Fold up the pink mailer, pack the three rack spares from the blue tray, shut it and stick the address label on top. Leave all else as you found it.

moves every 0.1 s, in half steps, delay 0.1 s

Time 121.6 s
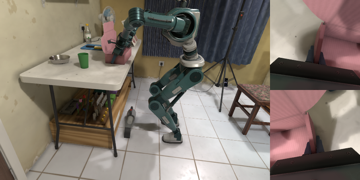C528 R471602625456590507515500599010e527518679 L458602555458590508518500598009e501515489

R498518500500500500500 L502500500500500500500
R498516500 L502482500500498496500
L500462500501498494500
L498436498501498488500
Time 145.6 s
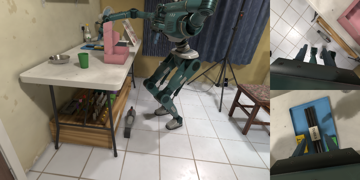C528 R409584681463593505513500599062e497518707 L533558538481598493463500593051e595497488

hold
hold
hold
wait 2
R496518501500498500497
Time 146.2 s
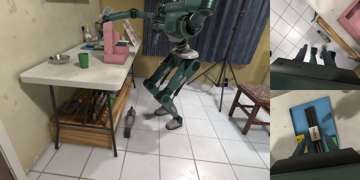C528 R409584681463593505513500599062e497518707 L533558538481598493463500593051e595497488

R490538500
R482556499500496500500
R478564500
R480560501500498500500
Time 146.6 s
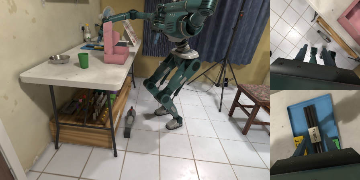C528 R407591681463593505512500599059e495521705 L533558538480598493463500593051e595497488

R484548503
R488532502
R490524502
hold
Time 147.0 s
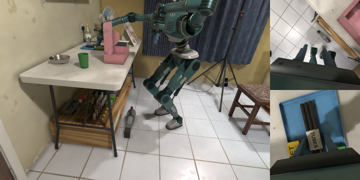C528 R403601681463593504511500599059e492527700 L533558538480598493463500593051e595497488

R498504500
hold
R500500500500500500460
R500500500500500500460
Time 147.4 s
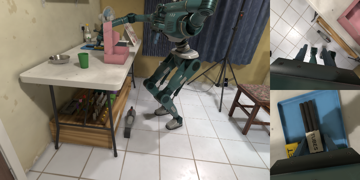C528 R402603681463593504511500599059e491529698 L533558538480598493463500593051e595497488

R500500500500500500460
R500500500500500500460
R500500500500500500490
R500500500500500500490
R500492500500500500490
